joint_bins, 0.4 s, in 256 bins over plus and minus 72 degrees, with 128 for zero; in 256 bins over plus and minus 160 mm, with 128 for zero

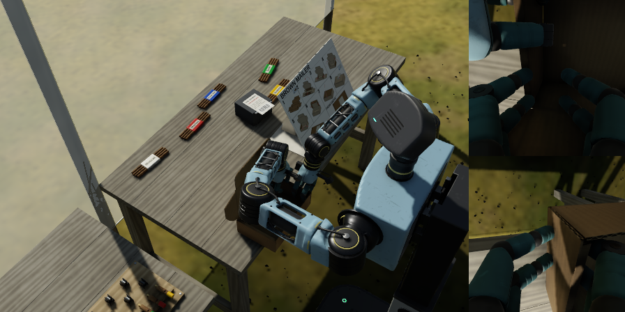R joints 81 51 -119 114 71 -45 -23, 383 -138 26, 7 27 -96, -4 96 27, 3, tips 19 2 126, 19 21 129, -19 21 129, -19 2 126. L joints 85 1 -110 75 90 -58 -14, 457 -97 84, 6 -20 -98, -1 98 -20, 30, tips 19 23 131, 19 -23 130, -19 -23 131, -19 23 131. Torso joints 730. Base. Camera -124 867 1495, 42 -52 -75, -81 -58 -6

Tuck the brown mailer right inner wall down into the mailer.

129 129 128 130 127 127 129 0 128 130 127 128 127 128 128 126 127 128 128 128 133 131 132 134 129 123 130 66 128 128 128 128 127 127 128 128 128 128 128 128 129 128 128 128
